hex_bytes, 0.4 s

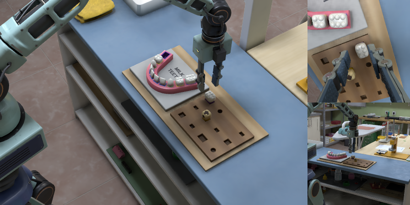R 145 1141 1067, -1 100 0, 89 1 45, 38. Base. Camera 1239, -1 76 65, 100 2 0

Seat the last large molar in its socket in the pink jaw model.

79582685B7EF7F76EDB91800800800
